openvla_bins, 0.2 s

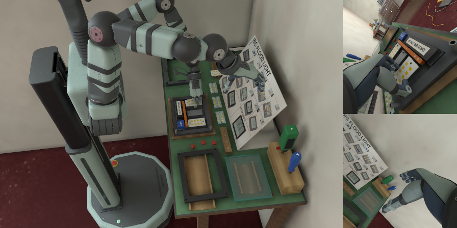R 209 -78 882, 8 63 77, 98 -19 6, 81, tips 13 -10 103, 18 89 104, 3 90 105, -11 90 102. L 111 -53 1410, 12 67 74, -7 -73 68, 23, tips 14 -15 91, 14 -63 91, 5 -38 55, -8 -35 50. Base. Camera 1869, -8 -63 -77

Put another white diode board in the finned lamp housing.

128 128 128 128 128 128 255 128 128 128 128 128 128 128 128 128 128 128 128 128 129 129 128 128 128 25 128 128 128 128 128 128 128 128 128 128 128 128 128 128 128
